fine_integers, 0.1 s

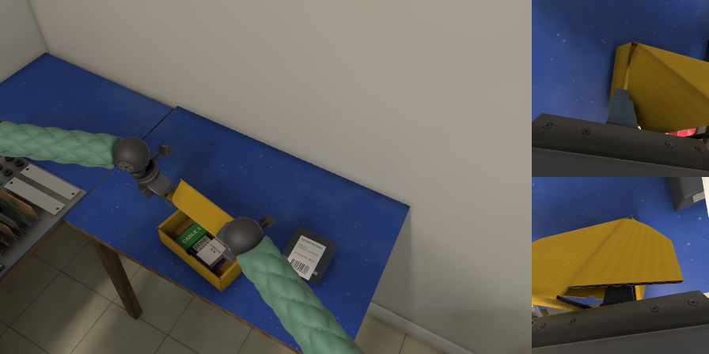R 706 -102 117, 25 29 -92, 0 -95 -30, 0. L 724 139 106, 18 -32 -93, -14 -94 30, 0. Base. Camera 247 -460 1154, 53 33 -78, 57 -82 5
70585,-10183,11736,-28153,502,-3527,0,72435,13945,10580,28055,-1636,2903,0,0,0,0

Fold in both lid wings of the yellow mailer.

70180,-10848,9524,-27953,373,-5121,19,72173,14682,9659,27801,-2039,4696,0,2,4,3
